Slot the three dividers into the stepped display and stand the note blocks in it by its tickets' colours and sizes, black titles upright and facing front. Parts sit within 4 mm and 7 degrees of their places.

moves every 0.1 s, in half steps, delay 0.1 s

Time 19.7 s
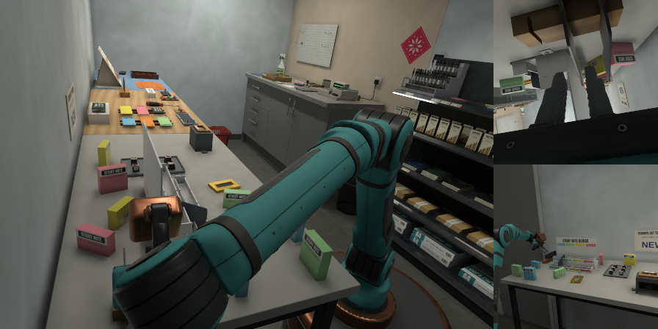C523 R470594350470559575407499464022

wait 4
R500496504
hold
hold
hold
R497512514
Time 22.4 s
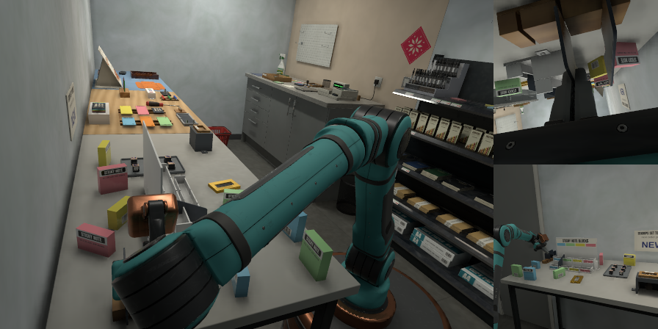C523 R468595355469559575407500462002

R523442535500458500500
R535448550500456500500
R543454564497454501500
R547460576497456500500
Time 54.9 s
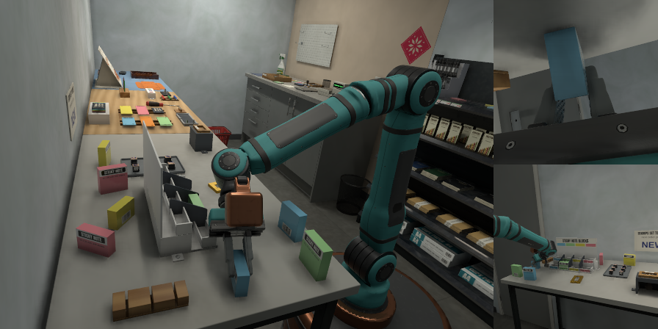C523 R507606366515557420598500519023

R491470507500536500500
R487470510500544500500
R483470513500546500500
R480468518500548502500
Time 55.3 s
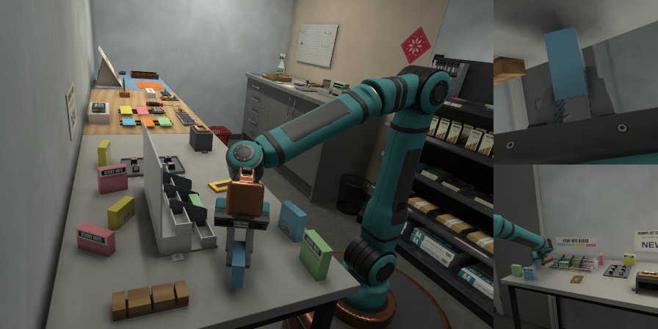C523 R505602367497557418600499496023

R479468520500548502500
R479468523500548502500
R479468525500548500500
R477466528500546500500
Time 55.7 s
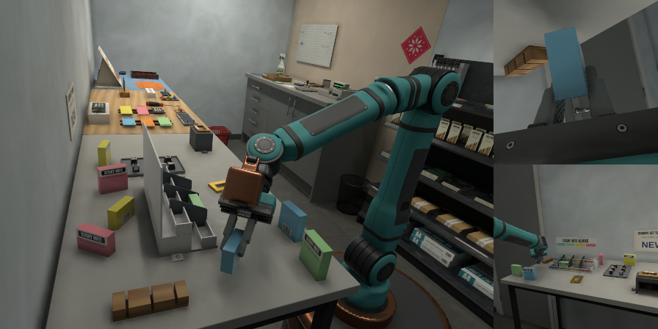C523 R501597371474558423595500468023

R475464531500546500500
R473466532501548502500
R474468535501548502500
R471470540501546502500
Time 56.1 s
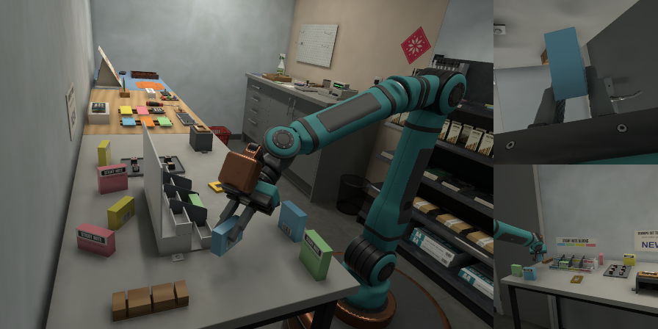C523 R497591376453558433582500442023

R470470543500544500500
R469472546500544500500
R469476548501542501500
R468482552502540501500
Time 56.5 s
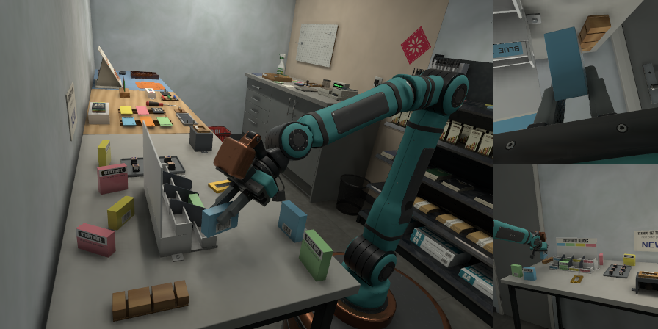C523 R491586383437558448563499422023

R469488551502538501500
R469494549500538500500
R474500545500538500500
R479502541502540501500
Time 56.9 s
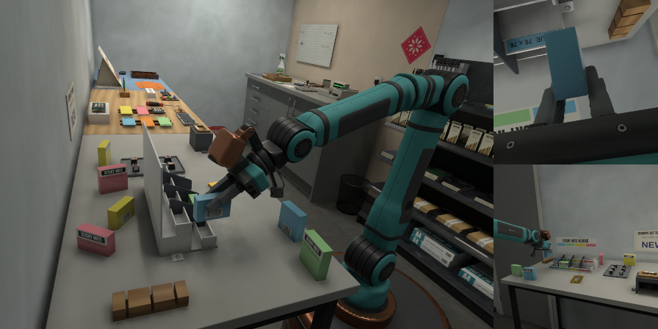C523 R485585392427558464543499410023

R484504537502544501500
R486502531502546501500
R488502528500548500500
R490500524500548502500
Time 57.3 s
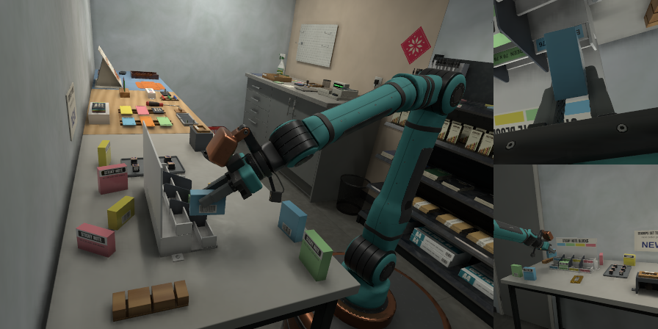C523 R482586398420558485519500402023

R495500521500548502500
R497502520502548500500
R498502518502548500500
R501502516500548500500
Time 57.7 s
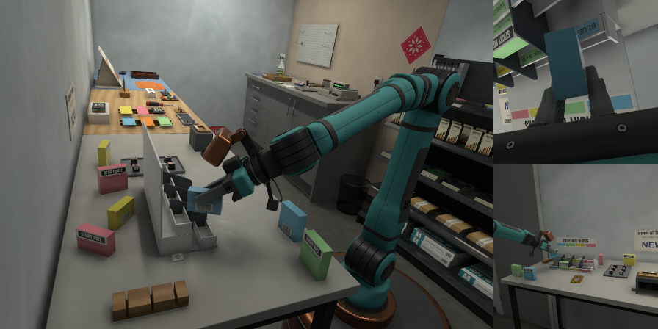C523 R481586401419558509489500401023

R502502514500548500500
R503502514500548500500
R503500512500548500500
R506502511500548500500
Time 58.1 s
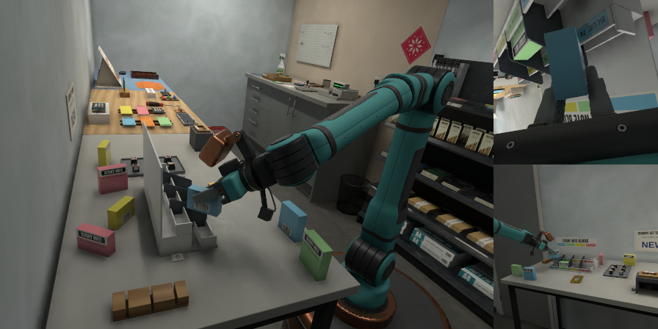C523 R481587404425558532461500408023

R507502510502548499500
R508502510501548497500
R507502510501546497500
R509500508500546500500
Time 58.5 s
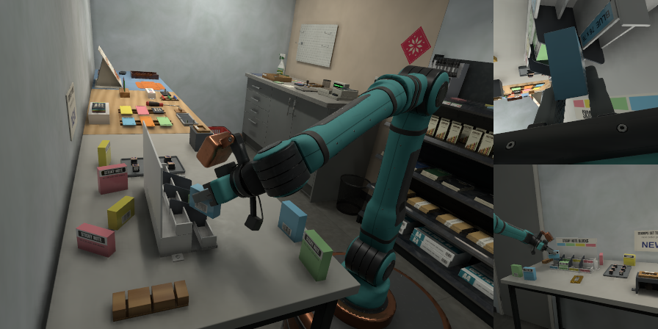C523 R482587405437558552436500423023

R511500509500548500500
R510500507500548500500
R509500508501546498500
R508500506501540498500
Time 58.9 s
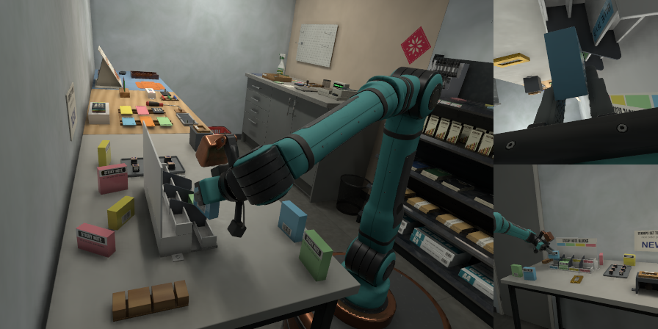C523 R483588406454558568417499444023

R508500505501534498500
R507496504500522500500
R503498504
hold
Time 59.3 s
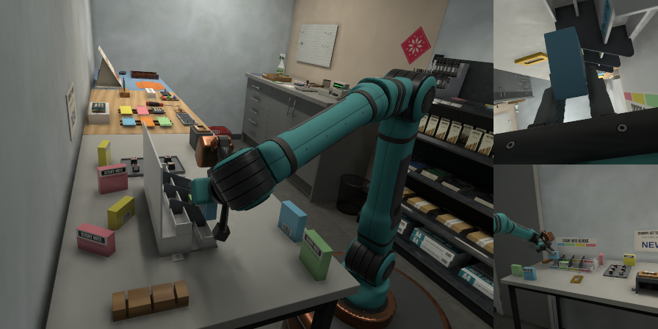C523 R484588407468557575408500461023

hold
R501498503
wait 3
R500496504
hold
hold
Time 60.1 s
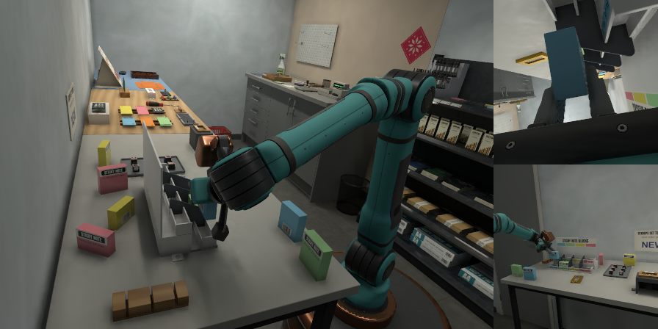C523 R484588407468557575408500461023

hold
R502506501
R502514501
R502520501
R501520503
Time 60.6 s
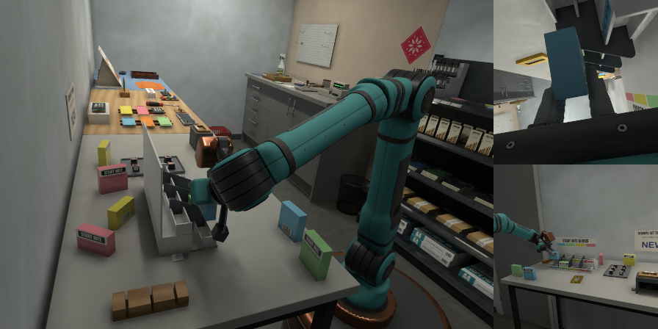C523 R484589407468557575408500461023

R500532504
R500544506
R500542506
R501532503
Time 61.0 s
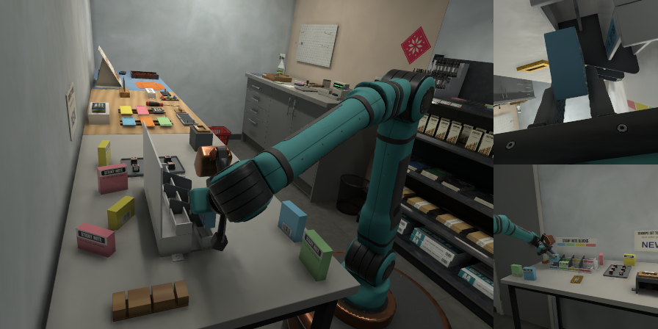C523 R484595407468557575408500461023

R502524501
R502522501
R502524501
R501526503
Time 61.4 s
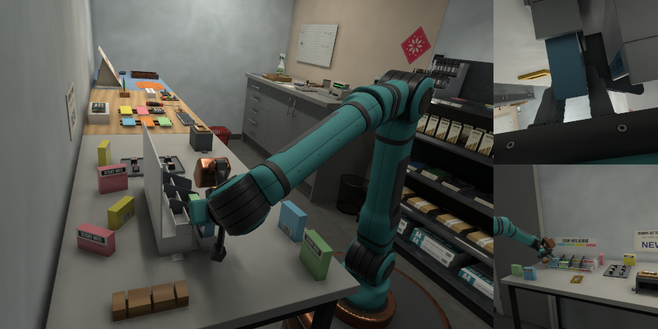C523 R484601407468557575408500461023

R501522503
R501516503
hold
hold
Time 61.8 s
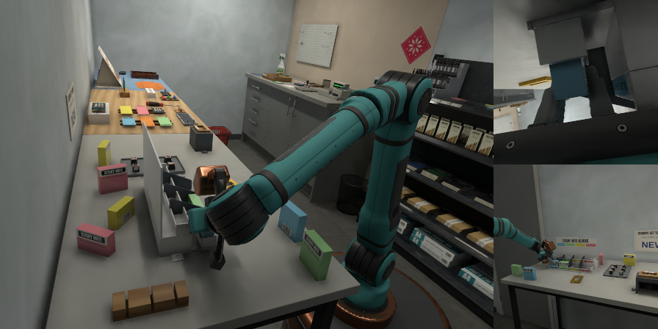C523 R484605407468557575408500461023

hold
R501498503500500500512
hold
hold
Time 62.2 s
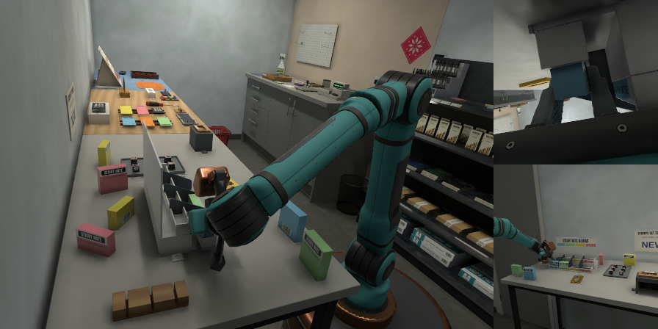C523 R484606407468557575408500461035

hold
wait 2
R504476495
R507454488498500499500
R511420479496502498500
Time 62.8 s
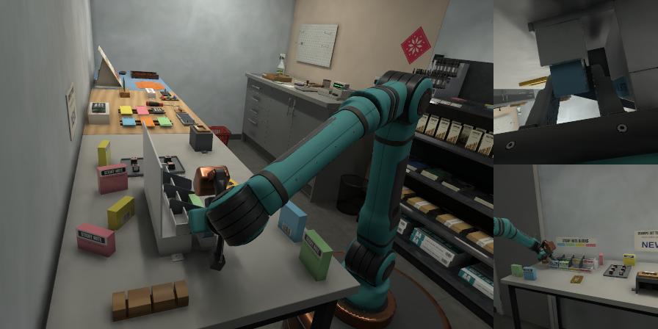C523 R484604407468557575408500461035

R510398476494506498500
R506380481491510496500
R497374492487514495510
R480378512483518493500
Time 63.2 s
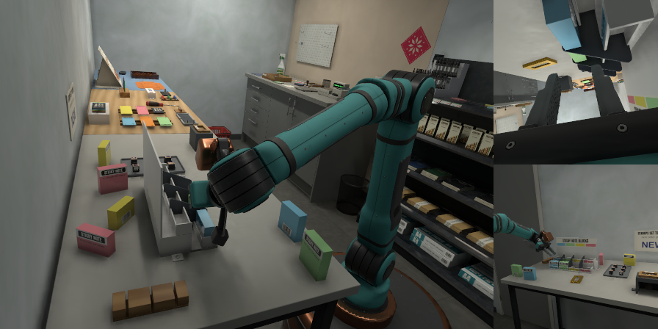C523 R485586403472561574406500465035

R462384529481520495500
R443396540478524495500
R431406544476526495500
R415418540474528495500
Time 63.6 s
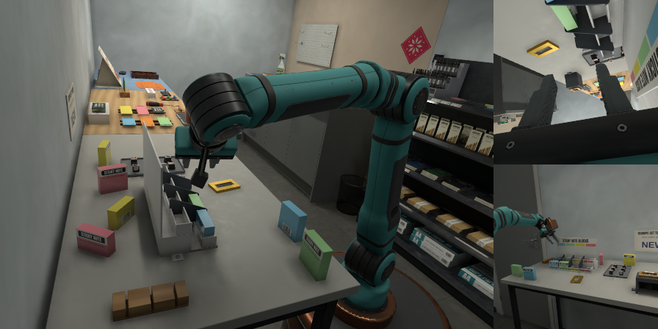C523 R478566407484571569403500477045

R403430533472528496500
R390450524470530497500
R383472518470532498500
R381502513468532500500
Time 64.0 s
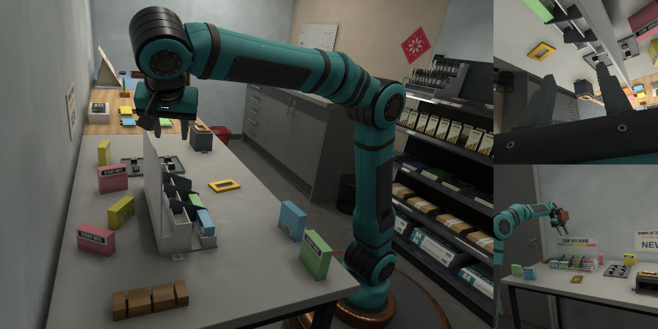C523 R461555412497582557400500495045

R382530511470532501500
R396562510472528503500
R412586508476524504500
R438606505482518504500
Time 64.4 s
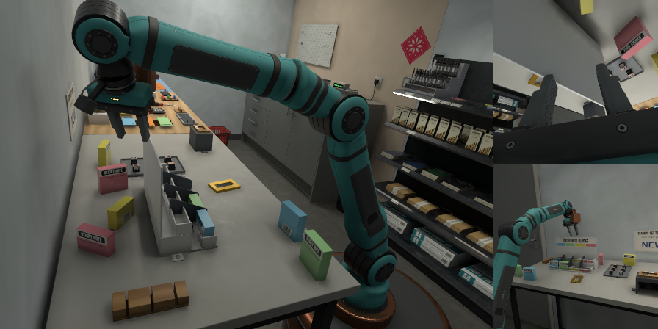C523 R440561414506591540401501513045

R460618504488512504500
R482624501
R494620501
R500610500
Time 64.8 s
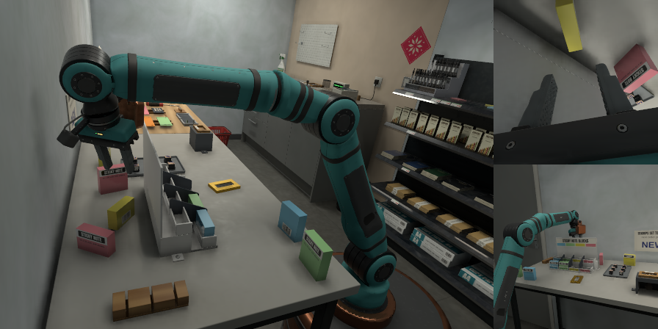C523 R433583414507594534402500521045

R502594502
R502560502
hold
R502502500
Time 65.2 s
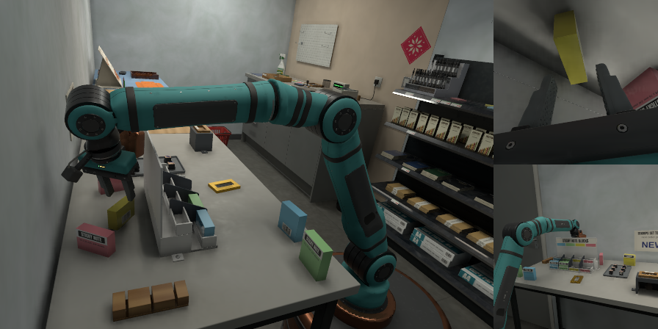C523 R433598414507594534402500520045

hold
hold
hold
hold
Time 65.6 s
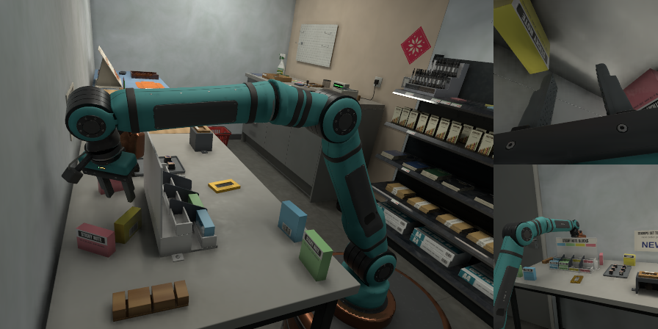C523 R433598414507594534402500520045

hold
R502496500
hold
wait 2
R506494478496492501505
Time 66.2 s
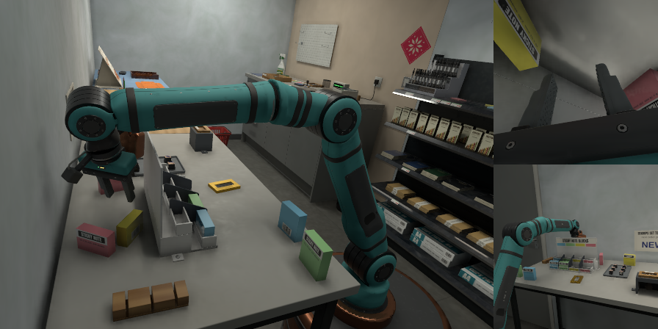C523 R433598414507594534402500520045

R513492452492484502500
R526490426488474502500
R539490415484468501500
R547492422482464500500
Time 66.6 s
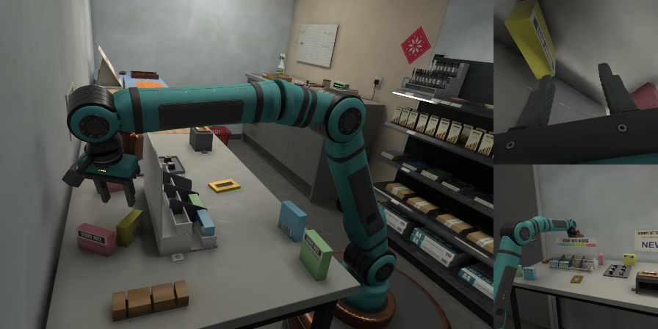C523 R436597405503596530400500510050

R548496436480462499500
R535504460484470500500
R521512479488478499500
R509512493492488499500
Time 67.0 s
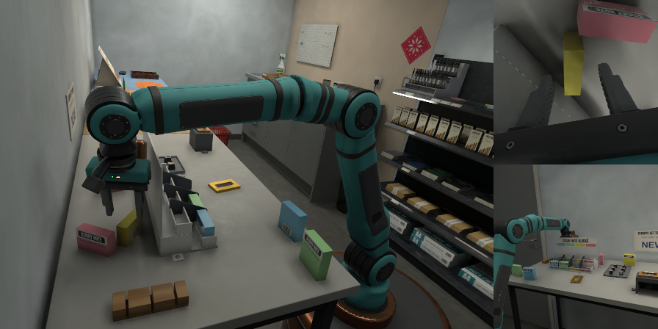C523 R443597394498598520401500489050

hold
hold
hold
hold
R499518504
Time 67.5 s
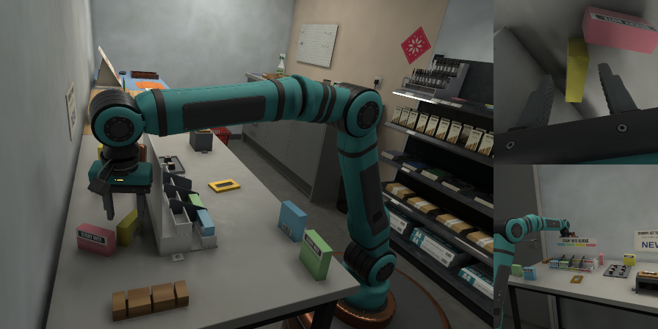C523 R444599394498599517401500485050

R499536506
R499546508
R499538508
R501524506
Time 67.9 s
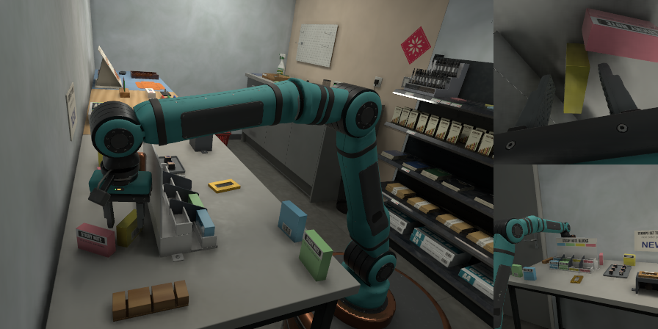C523 R443605394498599517401500485050

hold
R502502500
hold
R502498502500500500469
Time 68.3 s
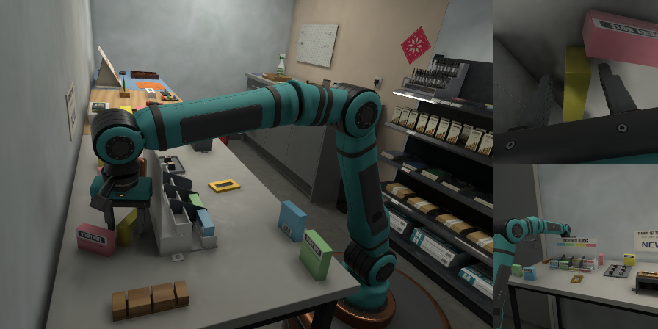C523 R443607395498599517401500485050

hold
hold
hold
R502496500
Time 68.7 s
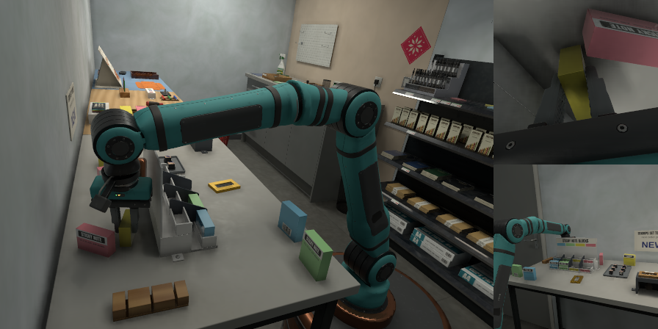C523 R443608395498599517401500485023

R502496500500500500495
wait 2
R502476502
R502450502
R502416502
R502398500500498502500
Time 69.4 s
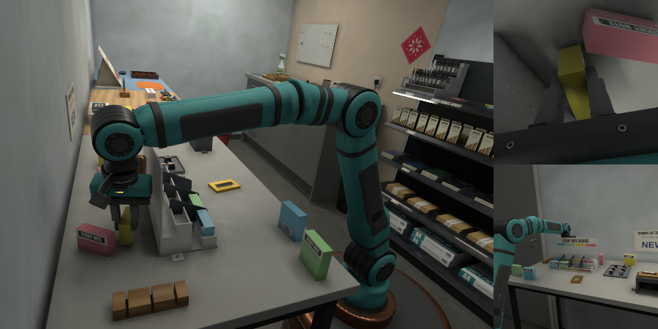C523 R443604395498599517401500485023

R500398502500486500500
R498410502498472500500
R495424505498462500500
R494432507498456500500
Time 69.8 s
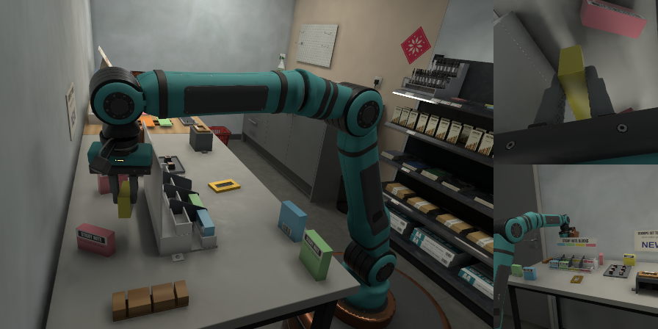C523 R443587395496599517403500478023

R495436511500454500500
R493438512498454499500
R493440515498454499500
R491440516497454501500
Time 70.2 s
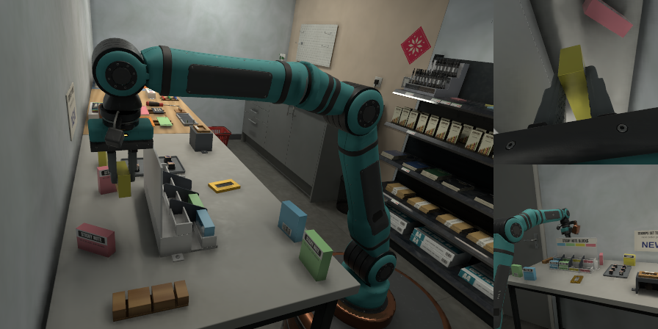C523 R442576396493599514412501452023

R494442517499454502500
R496444519500454500500
R497446519498454499500
R498448521499454499500
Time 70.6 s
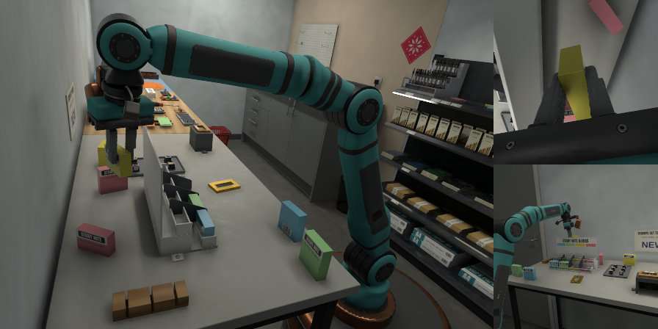C523 R440566399489599511430500429023

R501452523499454498500
R503452525500454500500
R506454525500454500500
R510456527499454498500
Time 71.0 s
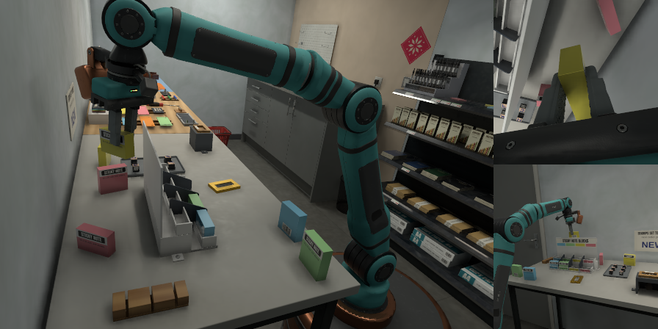C523 R440558403488599507453500412023

R514460527499456498500
R517464530499456498500
R521466529500454500500
R525468532500454500500
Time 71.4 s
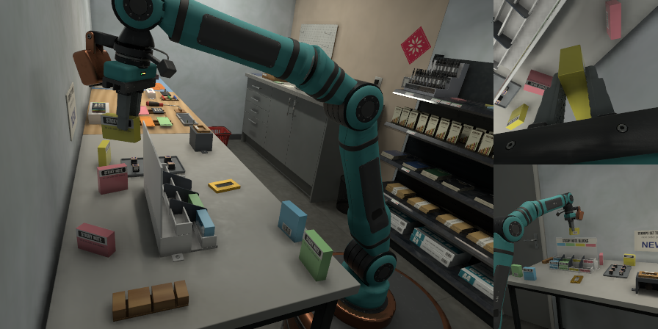C523 R442551407487599503479500402023

R529472532500454498500
R532476536500454498500
R536482536500454498500
R539484535500454498500
